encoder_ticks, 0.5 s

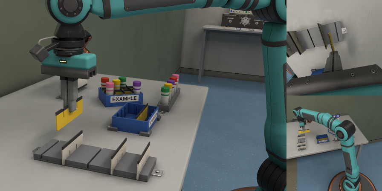R joints -25 11 88 -1 82 126, 699 299 101, -1 -2 -100, 98 -19 0, 1. Camera 492 958 342, 6 -95 -29, -100 -8 6
1760,2170,3048,2041,2980,3483,1

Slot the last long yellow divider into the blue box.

1821,2050,3192,2007,2974,3427,0
